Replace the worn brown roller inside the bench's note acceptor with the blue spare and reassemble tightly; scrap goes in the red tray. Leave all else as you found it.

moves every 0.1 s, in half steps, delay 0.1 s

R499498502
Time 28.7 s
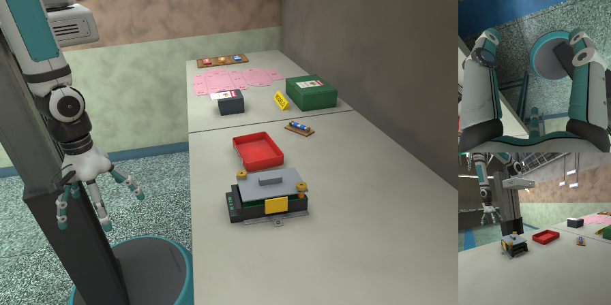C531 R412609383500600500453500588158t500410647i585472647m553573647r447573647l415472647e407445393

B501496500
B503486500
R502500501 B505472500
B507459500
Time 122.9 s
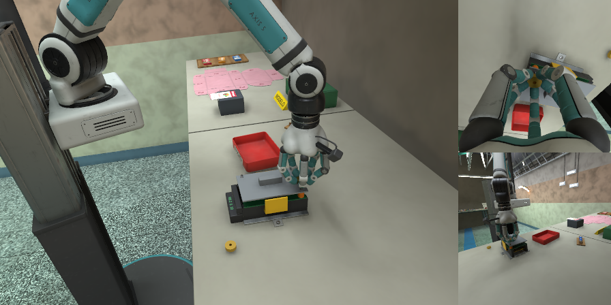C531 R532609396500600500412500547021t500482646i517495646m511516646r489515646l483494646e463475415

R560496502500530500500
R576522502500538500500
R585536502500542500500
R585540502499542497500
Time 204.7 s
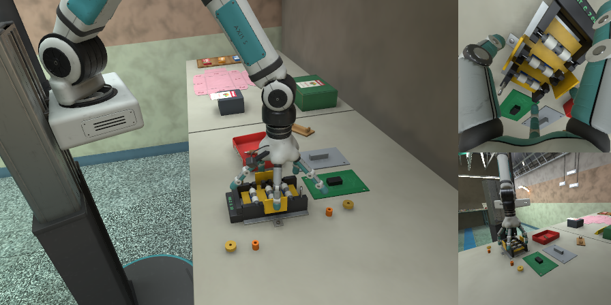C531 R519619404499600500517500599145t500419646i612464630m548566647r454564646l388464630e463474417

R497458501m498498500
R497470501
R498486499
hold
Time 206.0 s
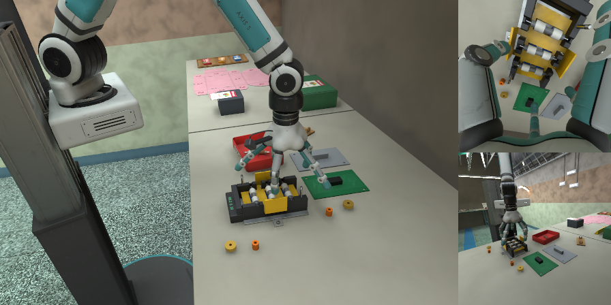C531 R524613406499600500548500588124t500430647i612463629m541557647r459556647l388464629e460471419

R536502517501574498500t500505500m493490500r507491500
R538502518499578497500t500505500m493490500r507490500
R539502516498578499500t500506500m493491500r507490500
R539500516500578500500t500508500m493491500r507490500
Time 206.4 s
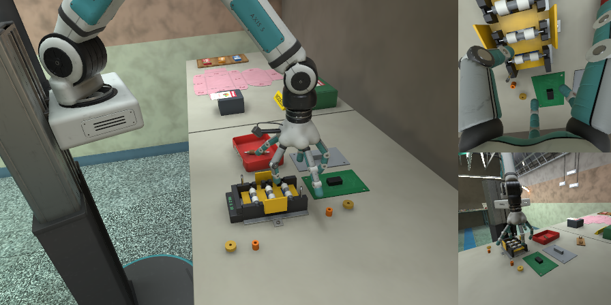C531 R532614410499600500588500548101t500437647i612463629m533545647r467546647l388464629e464475421

R537502515500578500500t500508500m493490500r507490500
R537502515500578500500t500509500m493490500r507490500
R539502516501578498500t500509500m493490500r507490500
R541500517499580497500t500510500m493490500r507490500
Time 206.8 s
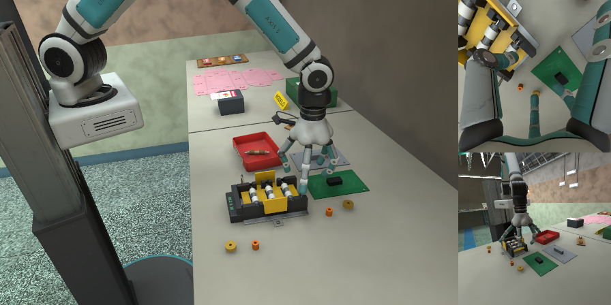C531 R541614413499600501600501491077t500447647i612463629m525535647r475534647l388464629e469480422

R538500518500580500500t500511500m493490500r507490500
R537502515500578500500t500512500m493490500r507490500
R537502515500578500500t500512500m497496500r503496500
R536502517500578500500t500511500m496496500r503496500
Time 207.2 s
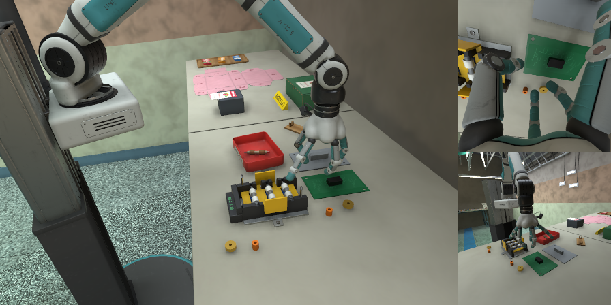C531 R550615417499600500577501436050t500460647i612463629m517524647r483523647l388464629e473485424

R531502514499578497500t500511500m498497500
R526504511499576497500t500502499m498498499r502498499
R524510510500564500500t500507497i498501502m494492497r506492497l503501503
R524518510500550500500t500502500i501500500m500499500r501499500l499500500
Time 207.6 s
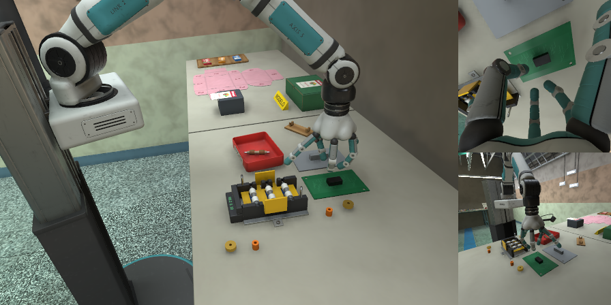C531 R557616420500600500530500405038t500470646i612463629m515521647r485521646l388464629e476490426

R519530508500528500500
R513536505t500501502m502503501
R505530503499500497500t500503499i499500500m499498499r501498499
R499520502t500510496i496501504m494493496r506492496l502500502
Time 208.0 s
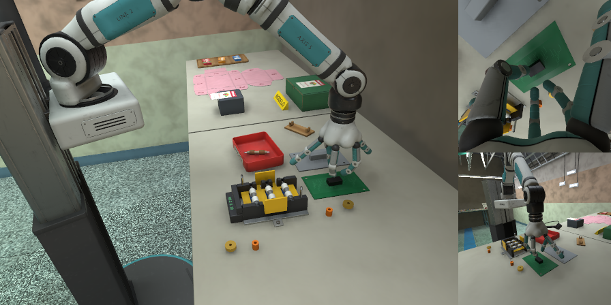C531 R561623421499600500513500401034t500473647i613463629m514520647r486519646l388464630e480498427

R497510501t500501500i500500499m500501500r499501500l498499498
Rm502503501r498503501l498499498
hold
hold
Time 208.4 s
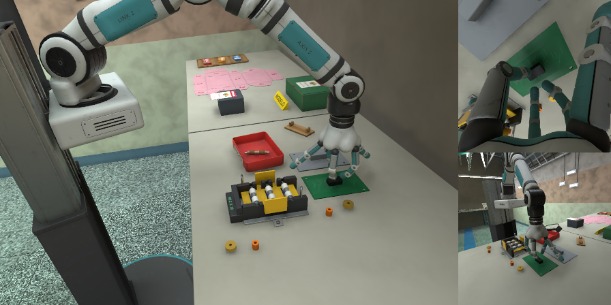C531 R562626421500600500513500401031t500476646i610464632m513519646r486519646l387463629e481500427

R498514499i502499498
R501530498502500501500
R501534498i502499498
R498526499i504499496
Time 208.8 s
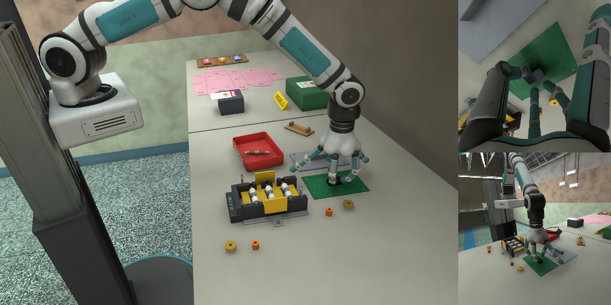C531 R562630421500600500513500401034t500475646i609464633m515520646r485520646l387463629e482502426

R497514501
hold
hold
hold
Rt500503500m498498500r502498500
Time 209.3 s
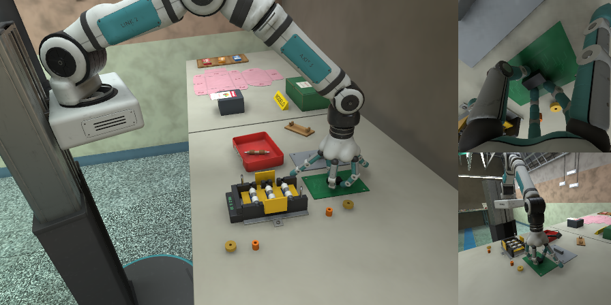C531 R562633421500600500513500401034t500475646i609465633m515520646r485520646l387463629e483505426

Rt500507500m496495500r504495500
Rt500510500m494492500r506492500
Rt500511500m494491500r507491500
Rt500503498m499498498r501498498l501500501
Rt500510493i501500499m495493494r505492494l503501503
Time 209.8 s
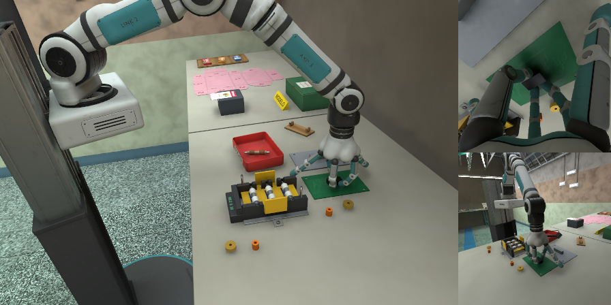C531 R562633421500600500513500401022t500481648i609465633m511516648r489516648l387463629e483505426

Rt500518487i498501501m491487489r508487489l506502505
Rt500520487i496501504m491486490r509486490l507503507
Rt500520487i495501504m491485490r509485490l506502505
Rt500520488i496501503m492485491l506502505
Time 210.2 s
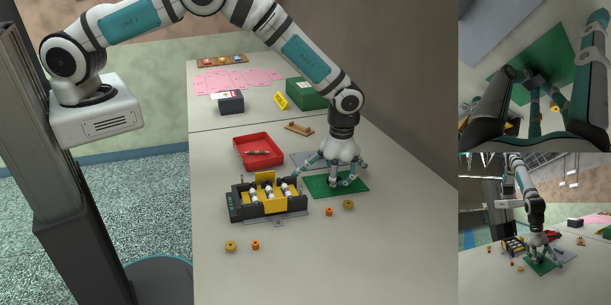C531 R562633421500600500513500401019t500483646i605466636m509515645r491515645l392465634e483505426

R498486499r508485491l506502505
R498470499i497501502l506502504
R492452498
R482438495
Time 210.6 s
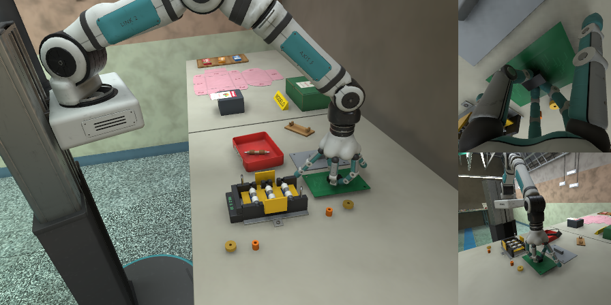C531 R562630421500600500513500401019t500483646i601467639m509515645r491515645l399467639e483503426

R464432488i498501501m493485491r507484491l504501502
R437438478i497501502l506502503
R417448470
R407456467i497501502l506502503
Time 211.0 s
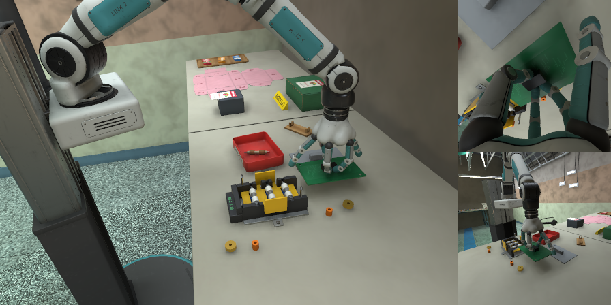C531 R554618418500600500514500401019t500483646i598468641m509515645r491515646l404469642e476489425

R403458465i498501501l505502502
R403460465
R403462465
R403462465i498501501m494485491r507484490
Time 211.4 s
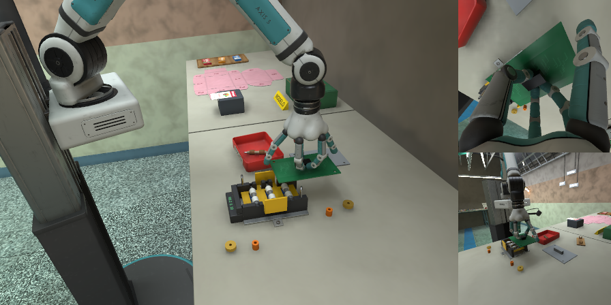C531 R534609411501600501513500401019t500483646i595469643m509515645r491515646l410471645e463473422

R415478469
R433508476
R458530485i498501501r506484490
R482534495
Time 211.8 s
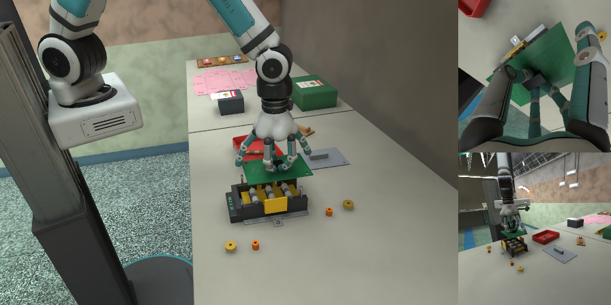C531 R516605404500600501513500401019t500482646i594470643m510515645r491514646l411471645e452464419

R496526500
Ri498500501m495484492
R498500499498500499500
hold
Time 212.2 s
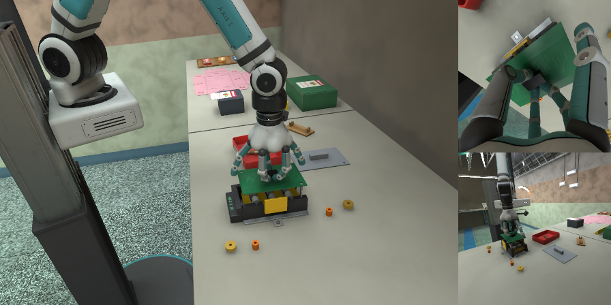C531 R514611403500600500513500401019t500482646i592470644m510514645r491514645l411471645e455466418

hold
R498500499503500499500r505484491
R498504499504500500500
R498506499504500500500
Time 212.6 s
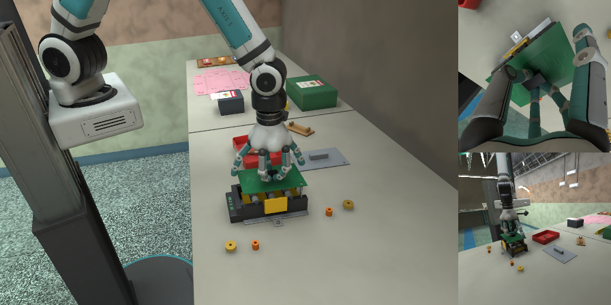C531 R514611403500600500513500401019t500482646i591470645m510514646r491514645l411471645e455466418

R498508499
R497508501503500499500
R497508501
R498508499
